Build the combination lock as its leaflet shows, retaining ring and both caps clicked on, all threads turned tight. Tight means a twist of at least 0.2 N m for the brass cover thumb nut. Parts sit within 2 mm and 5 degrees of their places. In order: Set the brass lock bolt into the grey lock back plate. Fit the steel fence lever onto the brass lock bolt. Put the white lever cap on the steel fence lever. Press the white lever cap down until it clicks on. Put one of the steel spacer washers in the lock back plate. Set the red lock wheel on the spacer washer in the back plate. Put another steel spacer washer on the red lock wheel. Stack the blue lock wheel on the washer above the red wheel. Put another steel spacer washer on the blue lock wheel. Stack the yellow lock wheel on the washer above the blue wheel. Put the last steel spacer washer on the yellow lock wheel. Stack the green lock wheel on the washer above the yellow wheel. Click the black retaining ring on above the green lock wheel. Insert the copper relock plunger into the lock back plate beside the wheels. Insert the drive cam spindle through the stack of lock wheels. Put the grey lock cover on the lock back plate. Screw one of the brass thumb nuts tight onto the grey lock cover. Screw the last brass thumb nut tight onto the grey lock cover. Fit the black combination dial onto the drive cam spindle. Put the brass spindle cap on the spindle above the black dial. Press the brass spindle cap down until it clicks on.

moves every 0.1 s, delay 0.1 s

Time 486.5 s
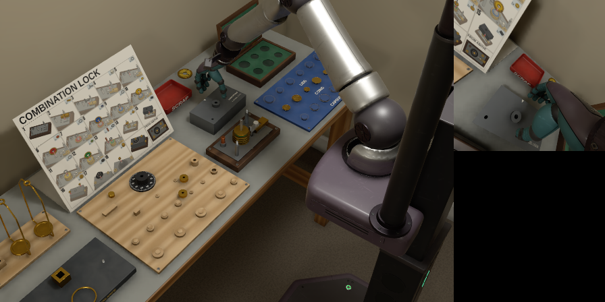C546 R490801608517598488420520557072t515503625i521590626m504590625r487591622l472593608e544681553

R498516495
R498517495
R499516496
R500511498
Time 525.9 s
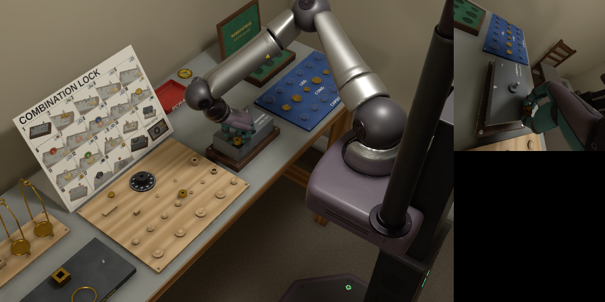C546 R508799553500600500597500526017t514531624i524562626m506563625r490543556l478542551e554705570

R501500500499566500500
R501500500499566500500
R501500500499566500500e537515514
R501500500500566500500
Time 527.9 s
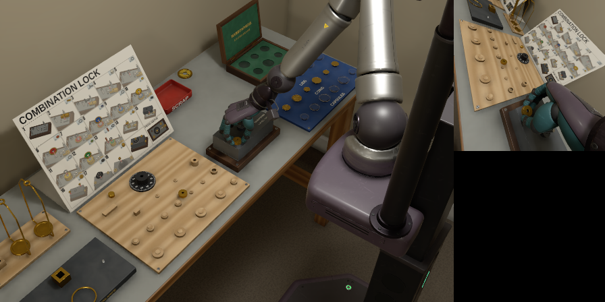C546 R509799553500600499400500498017t515530624i524562625m506563625r490543556l478542551e586675562

hold
Rt502514496i498493498m500495498
Rt501506498i499497499m500498499
Rt500499500i500501500m500501500
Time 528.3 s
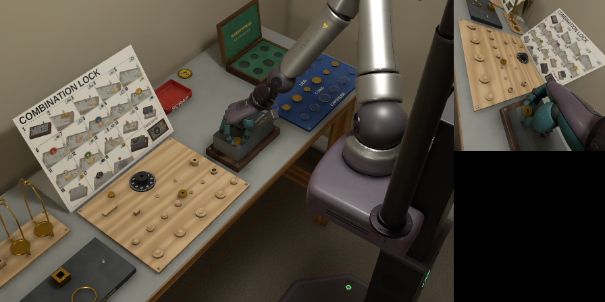C546 R509799553500600500400500499017t515530624i524562626m506563625r490543556l478542551e585674562

Rt500497500i500503500m500503500
Rt500497500i500504500m500504500
hold
Ri500503500m500501500
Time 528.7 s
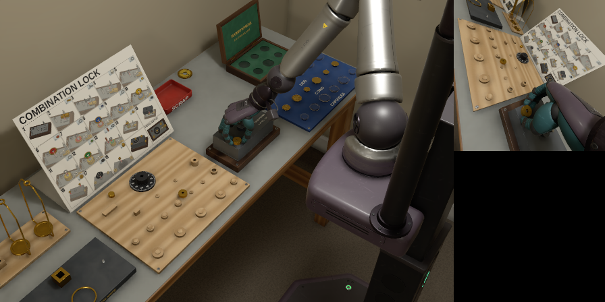C546 R509799553500600500400500498025t515527624i524566626m506567625r490543556l478542551e585674562

Rt500499500r500500503l500499501
R501499499500499500500i500501500r500499504l500498505
R501500498500488500500m501501500r500498507l500499504
R501500498500473500500r500499504l500499502
R501500500500457500500r500500503l501498503
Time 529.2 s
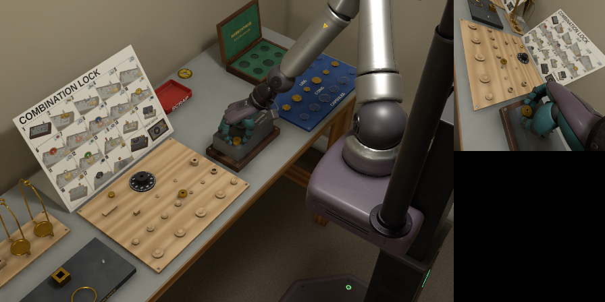C546 R509799552500600500400500495027t515526624i524568626m506567625r490542561l478540555e586675563

R501498503500445501500r500500502e557590534
R501498504500438501500r500500502
R501498502500435501500l500500501
R500499500499434500500r500499501l500501501
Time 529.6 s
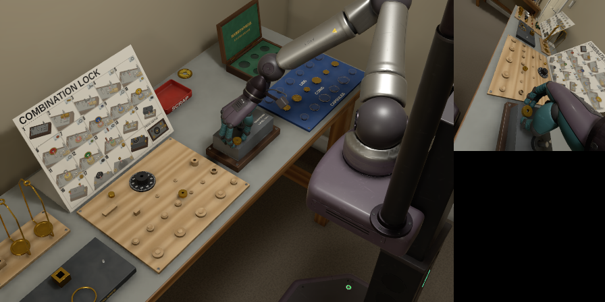C546 R509800553501600501418501443027t515526624i524568626m507568625r490541564l479538558e603701574

R500499498499433500500r500499501
R500499498499433500500r500499501l500501501
R500499498499433500500
R500499498500433499500
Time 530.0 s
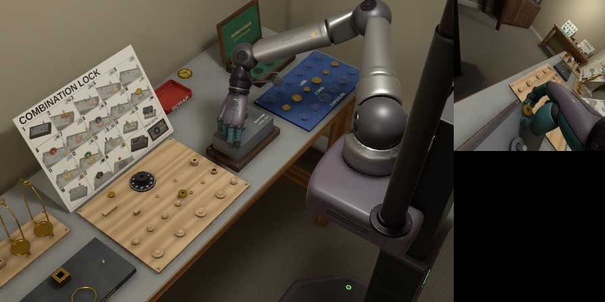C546 R509799553499600501480500402028t515526624i524568626m507568625r490540566l478539559e593715578

R499499498500433499500
R499499497501433499500
R499499498501433499500e447498491
R499499498501433499500
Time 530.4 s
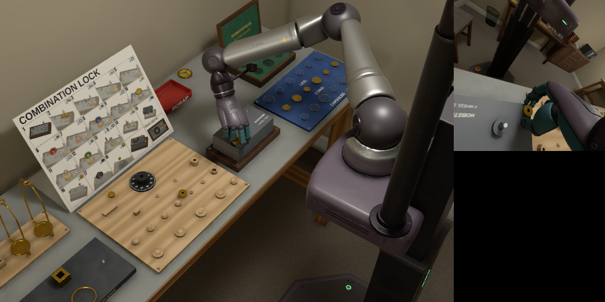C546 R509799553499600500554500416028t515526624i524568626m507568625r490540566l478539559e573717578

R499499498501434499500e457482486
R500499498501434499500e462473484
R500499498501433499500
R501499498501433499500
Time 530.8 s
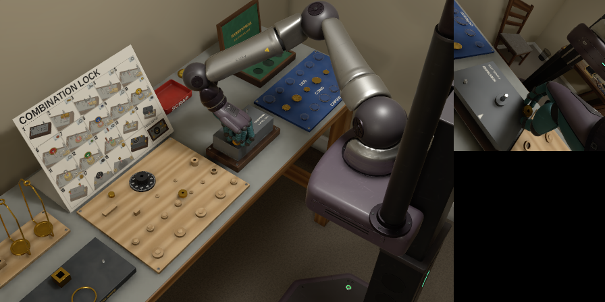C546 R508799553499600500597501477028t515526624i524568626m507568625r490540566l478539559e559712574

R501499498501434499500
R501499499501434500500
R501499499501434500500e504478495
R501499499500434500500
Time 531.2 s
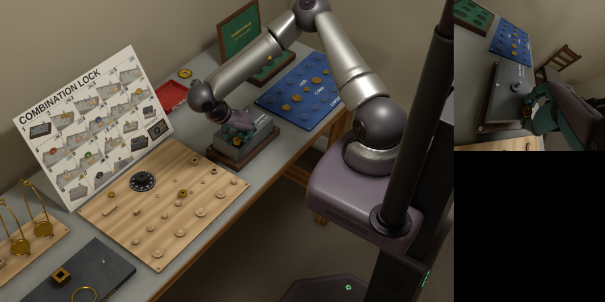C546 R509799553499600500586500551028t515526624i524568626m507568625r490540566l478539559e554704570

R501499499500434499500
R501499499500434500500e528475500
R501499499501434500500
R502499499501434500500e545476502
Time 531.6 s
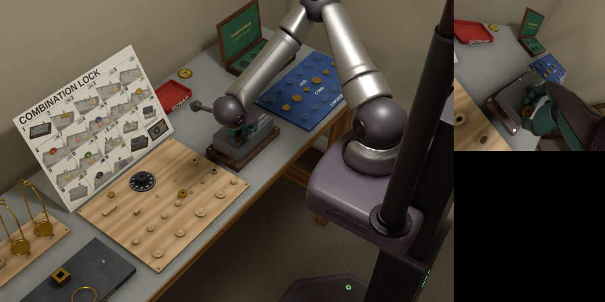C546 R508799553500600500526500596028t515526624i524568626m507568625r490540566l478539559e560696569

R502499499500434500500
R502499499500434501500
R502499499500435501500e557477495
R503499499500439501500
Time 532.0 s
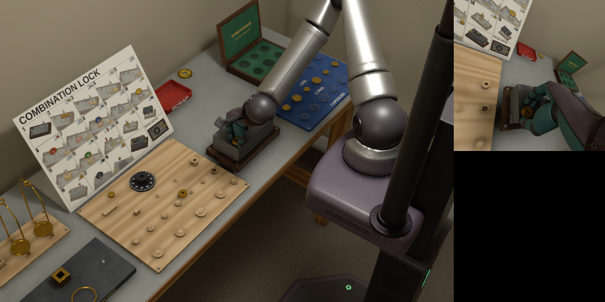C546 R508799553501600500452500588028t515526624i524568626m507568625r490540566l478539559e575687569

R503499499500446501500
R503499500500462501500e526489493
hold
hold
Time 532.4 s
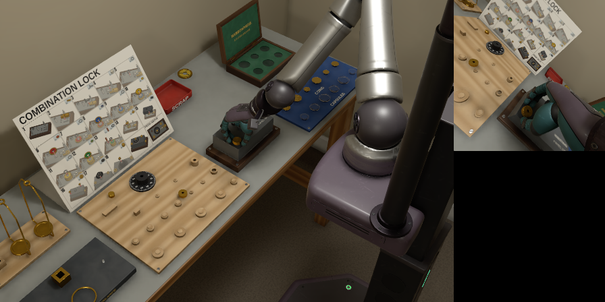C546 R509799552500600501409500542028t515526624i524568626m507568625r490540566l478539559e588681567

hold
R500499500499500500500
hold
hold
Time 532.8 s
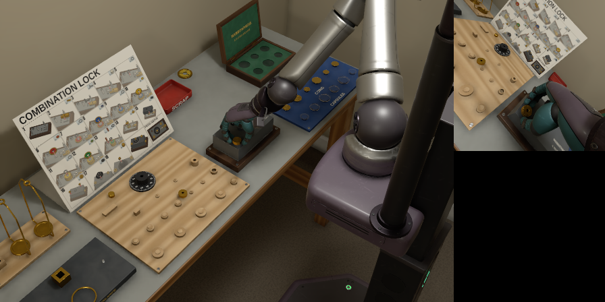C546 R509799553500600500407500536028t515526624i524568626m507568625r490540566l478539559e590681566

hold
Rt500505500i500494500m500496501
hold
Rt500505500i500494500m500495500
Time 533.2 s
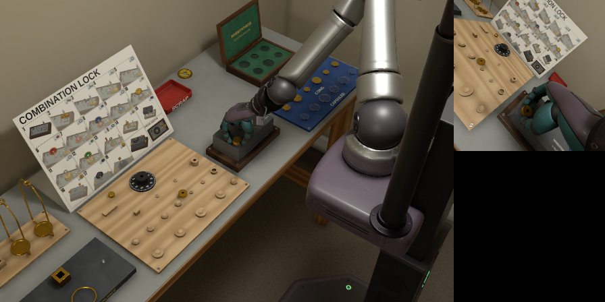C546 R509799553500600500407500536023t515528624i524565626m507566626r490540566l478539559e589680566

Rt500502499i500498499m500499499
Rt501508497i499495498m499497498r500500499l501500499
Rt502515495i498493497m499494497r500500497l501500497
R501499499500505500500t502517495i498492497m500493497
R501499499500519500500m500494498r500500497l501500497e494508505
R500499499500535500500r500500497
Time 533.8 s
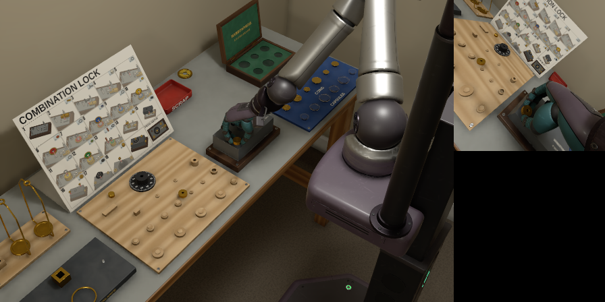C546 R509799553500600500407500537018t515530624i524563625m506563624r490540563l479539557e589681566

R500499499500550500500i499492498r500500497l500500498e468519510
R500499499501560500500r500500497l500500498
R500499499501565499500e445525507
R500499499501566499500r500501497l500501498
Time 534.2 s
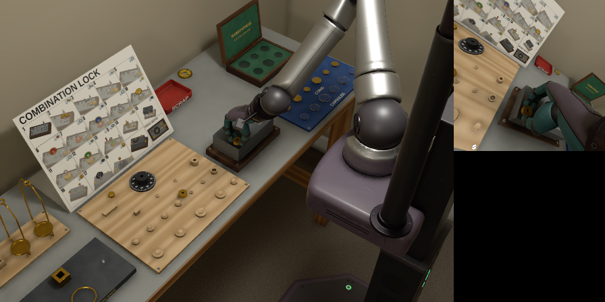C546 R509799553499600499436500577017t514530624i524562625m506563624r490540560l479539554e581686569

R501499499501566499500e448528502
R501499499501566499500
R501499499500567499500r499501499l500501499
R501499499500567499500e468528500
